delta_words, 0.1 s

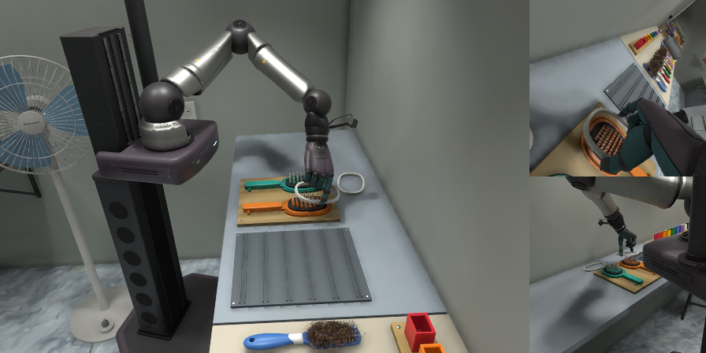R 115 582 931, -18 97 13, 15 16 -97, 55, tips 15 -1 125, 15 93 126, 6 44 63, -10 42 57, -22 41 51. Base. Camera 647, -3 49 87, 100 6 0

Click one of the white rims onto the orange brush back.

R left 20 down 3 away 2 tipnear 4 cw 7 tipright 5 close 15t500513501i500488501m500500500r500500500l500500500 B500500500
